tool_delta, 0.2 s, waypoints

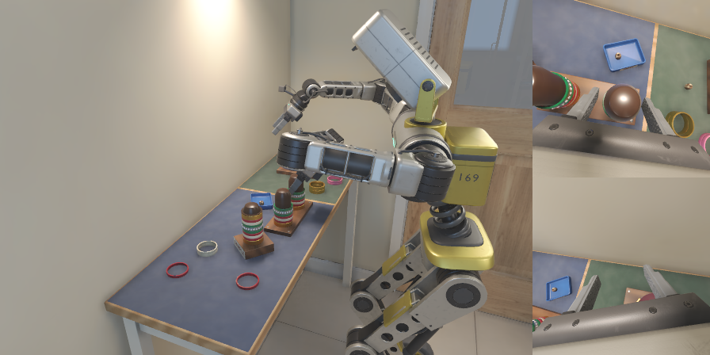R 24 445 1464, -67 74 4, 5 -1 100, 76. L 81 552 1143, -50 83 24, 43 0 90, 76. Base. Camera 640, -1 41 91, 100 3 0

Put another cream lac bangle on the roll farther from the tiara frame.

R500500500 L492499482 B500500500
